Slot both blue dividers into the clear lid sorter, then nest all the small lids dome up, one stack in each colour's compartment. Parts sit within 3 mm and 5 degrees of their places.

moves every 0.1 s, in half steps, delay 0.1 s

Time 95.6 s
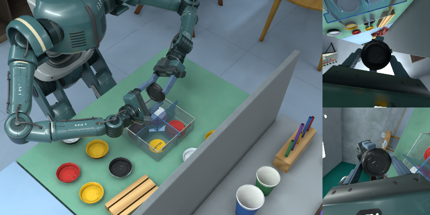C548 R504772513564501577538587467083e395765460 L504771510454533417566450444082e537763630

hold
hold
R492504493494500504500 L512502508502498501500
R478512482485498512500 L534504526504494501500
R473520480473496518500 L550510521511484504504
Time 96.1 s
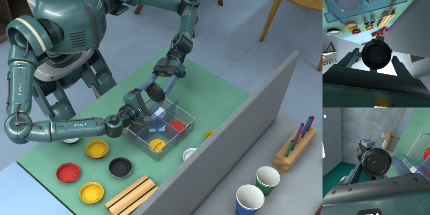C548 R504772512564503577537587466083e395764460 L505771511454532417567451444094e537763631

R476530490461494527500 L558520492522470509500
R483536494453494533500 L555528461530458516500
R485538495451494534500 L549530447532452517500
R485538495451494534500 L544530443533450515500
R483536494451494534500 L544532443535450516500
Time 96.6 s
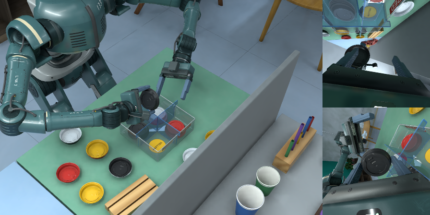C548 R498780509556542571520577439083e395746456 L518777507475546415584468457098e539756629

R481536494451496534500 L544536443534450518500
R482534492451496534500e551412517 L543540445532452517500
R480532491451494534500 L541548446532452517500
R480530491451494534500 L540556448532452517500
R480530491451496534500 L540568450533452515500e474496401
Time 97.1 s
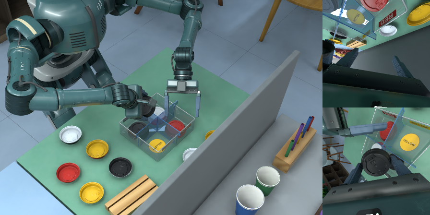C548 R493789507533583546504547412083e407724459 L530787493501568427599489492098e539753607

R480528489451496534500 L537578451533452515500
R480526489453496533500 L533580456529456514500
R482522490458494530500 L525578464525464513500
R487516494469496523500 L516558478516478508500
L506528489507490504500
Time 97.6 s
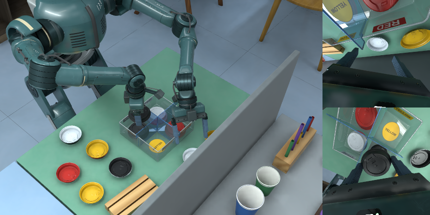C548 R488796504505600507500507400083e424710470 L539805481516586451596499529098e530754583

hold
hold
hold
R498500506 L501504498500500500497
R496502511 L501508496
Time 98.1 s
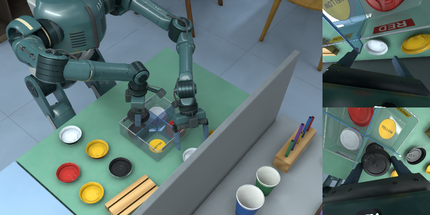C548 R487797504500600500501500400083e428709473 L540809479516588454594500534098e527755579

R497510509 L499508496
R499522504 L499508496
R500542500 L502508494
R501560498 L503512492
R501574498 L502524486
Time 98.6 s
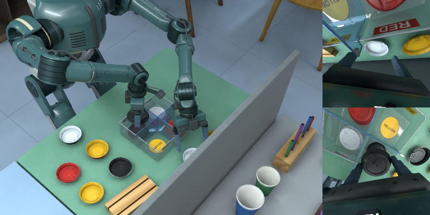C548 R487802505500600500501500400083e430711473 L540811478516588455594500534095e526756578

R500576500e526534504 L504538480499500497500
R500568500498500499500e523530506 L505540478
R500554500e515536499 L506532483500500500500
R500534500e503538491 L504518489
R500518500e497526491
